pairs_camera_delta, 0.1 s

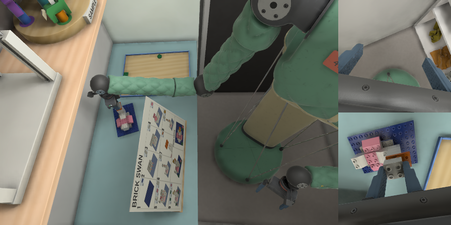R -285 -40 1050, 10 41 91, -28 -86 42, 30. L 482 412 927, -22 72 66, -77 -54 33, 110. Base. Camera 1049, -11 -40 -91

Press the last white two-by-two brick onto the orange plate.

R: position x=+0 y=+0 z=+0 rotation rx=+0.1 ry=+0.1 rz=+0.0 grip=-29 | L: position x=+0 y=+0 z=+0 | base forward=+0 left=+0 turn_left=+0.0
